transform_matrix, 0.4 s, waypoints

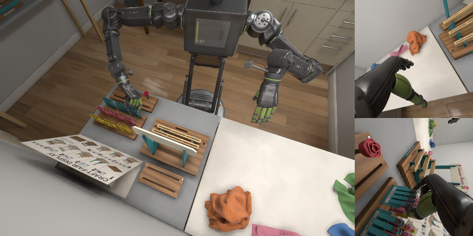R 475 -353 114, 64 -11 -76, 17 99 0, 32, tips 15 14 124, 15 79 125, 6 44 66, -10 40 58, -21 40 53. L 435 249 235, 0 0 -100, -100 0 0, 96, tips 15 12 123, 21 -106 124, 4 -106 125, -13 -107 122, -28 -104 102. Base. Camera 870 13 876, -45 -13 -88, -21 98 -3
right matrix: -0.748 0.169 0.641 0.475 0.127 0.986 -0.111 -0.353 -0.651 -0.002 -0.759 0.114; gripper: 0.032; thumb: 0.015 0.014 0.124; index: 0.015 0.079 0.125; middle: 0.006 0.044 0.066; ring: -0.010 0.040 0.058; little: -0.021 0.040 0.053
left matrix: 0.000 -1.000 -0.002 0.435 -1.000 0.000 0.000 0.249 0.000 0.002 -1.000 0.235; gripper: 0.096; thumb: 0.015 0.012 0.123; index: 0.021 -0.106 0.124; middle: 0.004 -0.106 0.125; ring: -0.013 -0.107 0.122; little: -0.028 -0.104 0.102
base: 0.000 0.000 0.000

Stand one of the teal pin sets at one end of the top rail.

right matrix: -0.749 0.169 0.641 0.490 0.127 0.986 -0.111 -0.326 -0.650 -0.002 -0.760 0.165; gripper: 0.017; thumb: 0.015 0.028 0.122; index: 0.016 0.065 0.123; middle: 0.006 0.045 0.063; ring: -0.010 0.041 0.057; little: -0.022 0.042 0.051
left matrix: 0.000 -1.000 -0.002 0.435 -1.000 0.000 -0.002 0.249 0.002 0.002 -1.000 0.235
